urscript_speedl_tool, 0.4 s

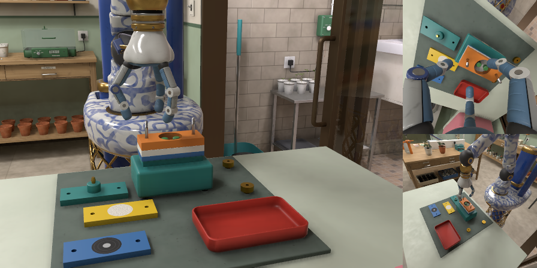R -94 195 751, 0 100 0, 96 0 29, 73, tips 0 -44 147, 39 22 147, -38 22 147. Base. Camera 365, 0 30 95, 100 -1 0

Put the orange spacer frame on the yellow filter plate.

speedl(in_tool([0.014, 0.015, 0.049, 0.00, 0.00, 0.00]), a=5)
rq_move(126)
set_thumb([0.000, 0.000, 0.000])
set_index([0.000, 0.000, 0.000])
set_middle([0.000, 0.000, 0.000])
set_base([0.000, 0.000, 0.000])
